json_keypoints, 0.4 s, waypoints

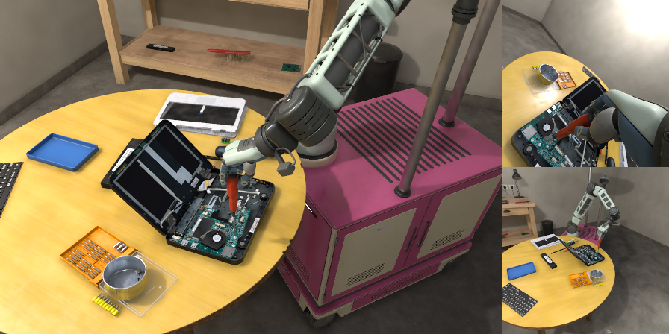R 683 293 945, 4 -12 -99, 82 -56 10, 3, tips 14 33 104, 16 62 108, 5 34 54, -8 32 49, -18 32 45. Camera 917 862 1523, -32 -68 -66, -91 42 0
{"arm": {"points": [678.0, 306.7, 1064.4, 673.7, 299.2, 944.1, 692.4, 286.4, 946.4], "thumb": [13.7, 32.6, 104.0], "index": [16.0, 61.8, 107.9], "middle": [4.9, 34.3, 53.9], "ring": [-8.1, 31.8, 49.4], "little": [-17.6, 32.0, 45.4]}}

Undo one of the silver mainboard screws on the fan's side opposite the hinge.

{"arm": {"points": [675.4, 304.3, 1062.9, 673.4, 295.7, 942.8, 691.2, 286.8, 944.8], "thumb": [14.8, 44.8, 99.5], "index": [16.2, 47.7, 105.5], "ring": [-8.3, 31.7, 49.7], "little": [-17.1, 32.0, 45.4]}}
